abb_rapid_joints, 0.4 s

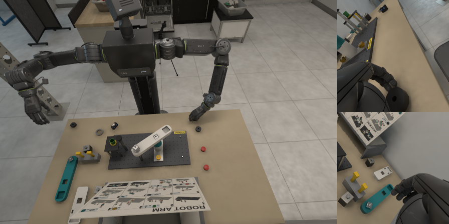R joints 132 103 -113 120 89 -74 4, 403 -418 289, -1 0 -100, 97 26 0, 68, tips 13 -1 104, 18 80 106, 3 79 105, -11 80 102, -23 78 91. L joints 89 94 -133 109 126 -36 -92, 298 371 5, 0 0 -100, -31 95 0, 50, tips 13 -8 104, 20 -71 105, 5 -71 105, -9 -33 56, -18 -33 50. Torso joints 751. Base. Camera 878 171 899, -59 2 -81, 7 100 -3
T_ROB_R: MoveAbsJ [132.3,103.2,-112.5,119.7,89.4,-74.2,3.8], vmax, fine, tool0;
T_ROB_R: g_MoveTo 68.0;
T_ROB_R: Set_thumb [12.7,-1.0,104.2];
T_ROB_R: Set_index [17.7,79.8,105.6];
T_ROB_R: Set_middle [3.3,79.5,105.4];
T_ROB_R: Set_ring [-10.6,80.4,102.0];
T_ROB_R: Set_little [-22.9,77.9,90.6];
T_ROB_L: MoveAbsJ [88.6,93.8,-132.5,108.6,126.2,-35.9,-91.9], vmax, fine, tool0;
T_ROB_L: g_MoveTo 49.9;
T_ROB_L: Set_thumb [12.6,-8.0,104.5];
T_ROB_L: Set_index [19.8,-70.6,105.4];
T_ROB_L: Set_middle [5.3,-70.6,105.3];
T_ROB_L: Set_ring [-8.7,-33.5,55.6];
T_ROB_L: Set_little [-18.0,-32.6,49.9];
Set_torso [751.4];
Set_base [0.0,0.0,0.0];

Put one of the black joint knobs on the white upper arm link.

T_ROB_R: MoveAbsJ [132.4,103.2,-112.4,119.8,89.4,-74.3,3.8], vmax, fine, tool0;
T_ROB_R: g_MoveTo 68.1;
T_ROB_R: Set_thumb [12.6,-0.9,104.2];
T_ROB_R: Set_middle [3.3,79.6,104.7];
T_ROB_R: Set_ring [-10.5,81.2,101.9];
T_ROB_R: Set_little [-23.6,80.1,89.7];
T_ROB_L: MoveAbsJ [88.5,93.8,-132.5,108.6,126.2,-35.8,-91.9], vmax, fine, tool0;
T_ROB_L: g_MoveTo 31.8;
T_ROB_L: Set_thumb [12.6,-19.0,104.5];
T_ROB_L: Set_index [19.8,-59.6,105.4];
T_ROB_L: Set_middle [5.3,-59.6,105.3];
T_ROB_L: Set_ring [-8.8,-33.4,55.6];
T_ROB_L: Set_little [-17.3,-32.7,49.4];
Set_base [-0.1,-0.1,0.0];
